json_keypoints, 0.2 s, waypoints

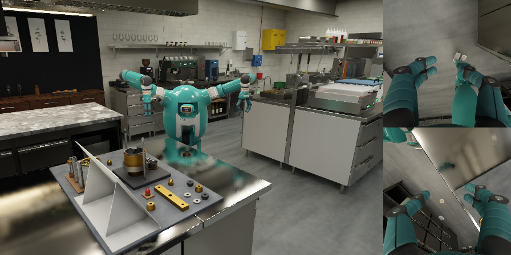R 404 -321 219, 0 -1 -100, 100 1 0, 67, tips 0 -43 145, 12 42 146, -12 41 147. L 364 386 217, -1 0 -100, 27 -96 -1, 40, tips 0 29 145, 12 -28 146, -12 -28 146. Base. Camera 2129 -295 658, -94 15 -30, 16 99 0
{"right": {"points": [403.6, -320.5, 339.0, 360.5, -321.7, 218.8, 447.6, -320.6, 219.2], "thumb": [0.0, -42.7, 145.2], "index": [11.5, 41.8, 146.5], "middle": [-11.5, 41.3, 146.5]}, "left": {"points": [365.5, 385.2, 336.8, 372.4, 356.8, 216.6, 356.3, 414.6, 217.0], "thumb": [0.0, 28.9, 145.1], "index": [11.5, -28.3, 146.3], "middle": [-11.5, -28.0, 146.4]}, "base": [0.0, 0.0, 0.000]}

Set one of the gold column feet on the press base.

{"right": {"points": [402.8, -321.9, 338.7, 359.8, -322.8, 218.5, 447.3, -321.8, 219.0], "thumb": [0.0, -42.6, 145.2], "index": [11.5, 41.7, 146.5], "middle": [-11.5, 41.7, 146.5]}, "left": {"points": [365.0, 383.9, 337.3, 371.9, 355.7, 217.0, 355.8, 413.7, 217.6], "thumb": [0.0, 29.0, 145.1], "index": [11.5, -28.4, 146.3], "middle": [-11.5, -28.1, 146.4]}, "base": [-2.3, 21.1, 0.047]}
